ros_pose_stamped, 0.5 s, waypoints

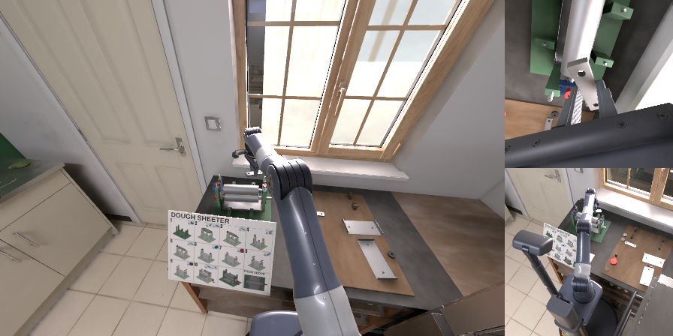R 693 223 252, 15 -1 -99, 82 57 12, 23. Base. Camera 28 163 798, 78 8 -61, 10 -99 0
pose: {position: {x: 0.6927, y: 0.2230, z: 0.2519}, orientation: {x: 0.465, y: 0.882, z: 0.031, w: 0.070}}
gripper: {position: 0.0234}
base: {forward: 0.0000, left: 0.0000, turn_left: 0.000}

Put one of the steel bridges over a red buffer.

pose: {position: {x: 0.6790, y: 0.3705, z: 0.2627}, orientation: {x: 0.096, y: 0.984, z: 0.013, w: 0.153}}
gripper: {position: 0.0118}
